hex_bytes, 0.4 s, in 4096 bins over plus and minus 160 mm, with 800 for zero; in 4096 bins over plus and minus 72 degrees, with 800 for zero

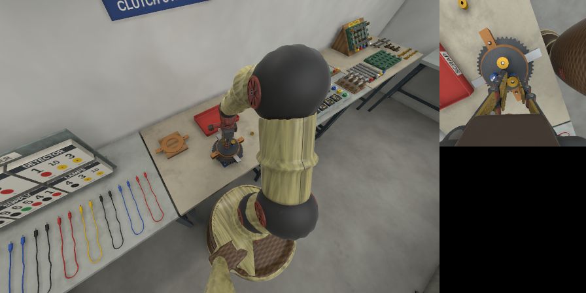R 38 729 470, 1 100 0, 17 0 -99, 25. Camera 880, 0 85 53, 100 0 0

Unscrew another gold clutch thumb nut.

7FB7FD7FD8027FC2D1E27
